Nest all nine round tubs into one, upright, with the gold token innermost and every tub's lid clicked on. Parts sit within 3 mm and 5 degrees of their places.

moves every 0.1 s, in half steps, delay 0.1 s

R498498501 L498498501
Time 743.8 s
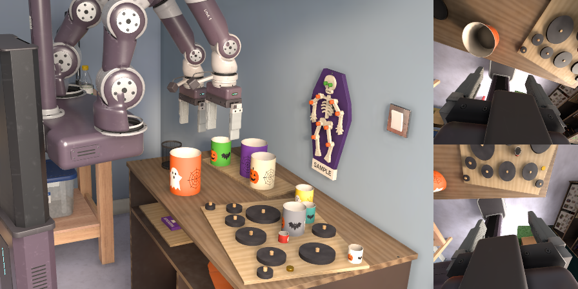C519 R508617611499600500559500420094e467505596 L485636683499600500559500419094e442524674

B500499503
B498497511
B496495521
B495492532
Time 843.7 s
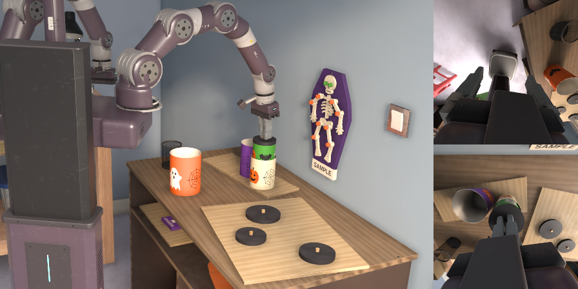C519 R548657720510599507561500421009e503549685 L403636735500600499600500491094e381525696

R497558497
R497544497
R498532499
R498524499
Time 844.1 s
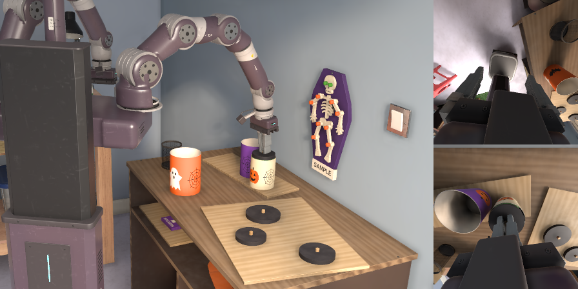C519 R548669720510599508561500421009e506558687 L403636735500600499600500491094e381525696

R498520499
R497512497
hold
hold
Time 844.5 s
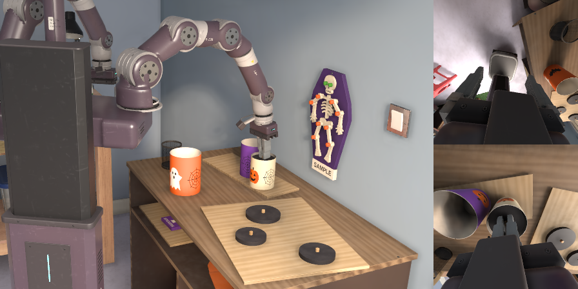C519 R548673720510599508561500421009e507562688 L403636735500600499600500491094e381525696

hold
R498496499500498500515
hold
hold
hold
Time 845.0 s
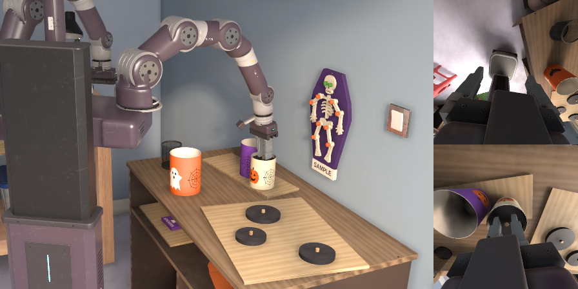C519 R547673720510599508562500421024e507562688 L403636735500600499600500491094e381525696

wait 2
R498496499
R498482499
R498468494500502500500
R496464478500504500500
R492472457500506500500
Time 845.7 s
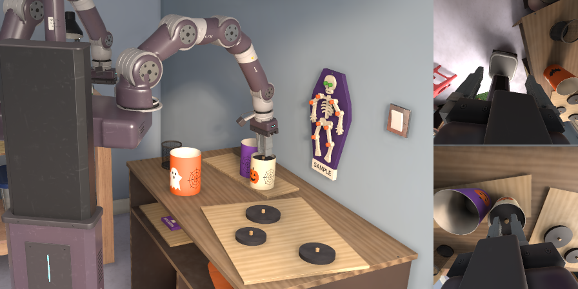C519 R547669719510599508561500421024e506559687 L403636735500600499600500491094e381525696

R488484427500512500500
R485496402500518500500
R483506388500522500500
R484512384500524500500
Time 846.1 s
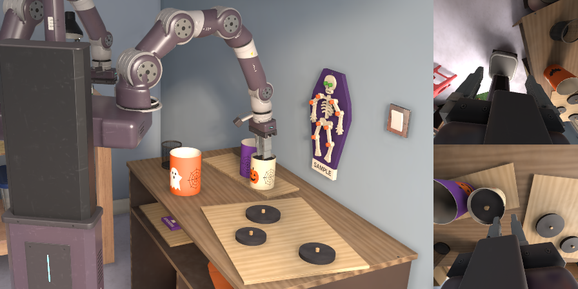C519 R545667703511599507553500415024e506552680 L403636735500600499600500491094e381525696

R482516385498526501500
R483518386498526501500
R482520385498528501500
R484520384500530500500
